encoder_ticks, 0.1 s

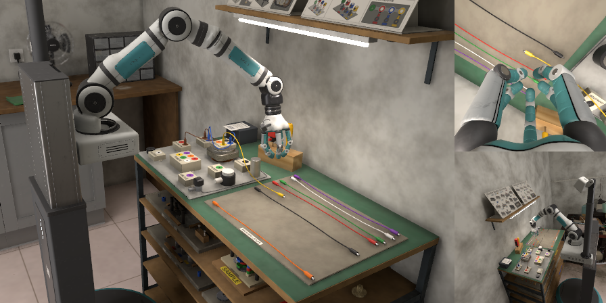R joints 18 42 85 -16 48 -74, 647 -241 167, 2 -22 -98, 40 90 -19, 28, tips 0 -22 147, 20 -7 147, 13 18 147, -13 18 147, -21 -7 147. Torso joints 750. Base. Camera -353 -1459 817, 50 78 -38, 85 -53 2
2251,2531,3019,1871,2597,1201,28,0,-22,147,20,-7,147,13,18,147,-13,18,147,-21,-7,147,750,0,0,2048

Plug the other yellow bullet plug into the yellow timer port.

2283,2602,2983,1886,2561,951,28,0,-22,147,20,-7,147,13,18,146,-13,17,146,-20,-7,147,750,0,0,2048
